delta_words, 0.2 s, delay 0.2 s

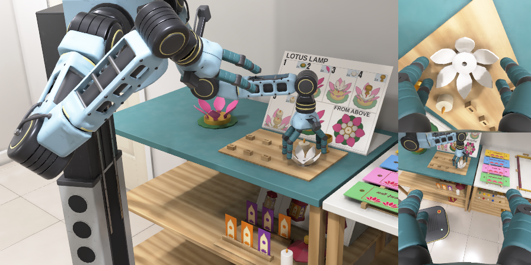R 28 280 945, 43 57 70, 87 -5 -49, 112, tips 19 -66 131, 19 66 131, -19 66 131, -19 -66 131. L 292 685 1455, 0 100 0, -97 0 -23, 98, tips 18 57 131, 19 -57 131, -19 -57 131, -19 57 131. Base. Camera 739, -2 38 92, 100 6 0

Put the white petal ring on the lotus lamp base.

R tipaway 0i500500500m500500500 L down 5 tipaway 0 close 1t500500500i500500500m500500500r500500500 B500500500
